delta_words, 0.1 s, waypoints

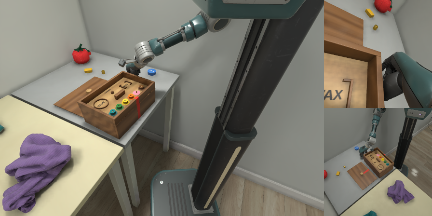R -139 512 771, 1 100 0, -60 0 80, 19, tips 15 23 124, 15 71 126, 6 43 74, -10 40 66, -21 39 59. Base. Camera 550, 2 67 74, 100 -3 0

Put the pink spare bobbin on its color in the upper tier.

R down 2 cw 1 open 1t500500500i501499500m500500500l501500499 B500500500
